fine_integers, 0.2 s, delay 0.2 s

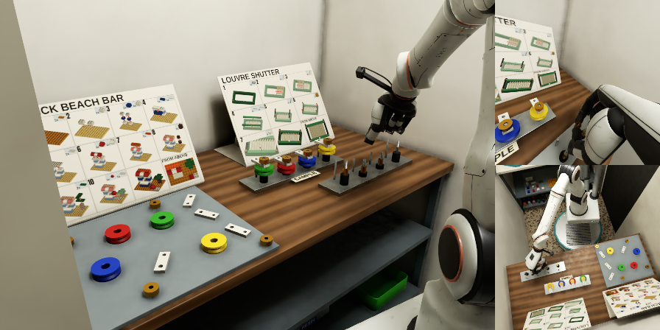R 621 -316 931, 26 17 -95, 61 -79 3, 0, tips 25 51 154, 26 80 157, 9 64 89, -15 61 80, -31 59 72. Base. Camera -155 471 1330, 81 -41 -41, -45 -89 -1
62082,-31571,93080,-28682,-9865,-4652,45,2455,5056,15405,2621,8034,15683,896,6428,8892,-1465,6058,7960,-3116,5932,7226,0,0,0

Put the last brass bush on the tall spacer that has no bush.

62806,-41496,92805,-29602,-8288,-4701,0,2544,5568,15224,2706,7500,15439,898,6431,8883,-1501,6105,7928,-3010,5859,7309,-9,-16,0
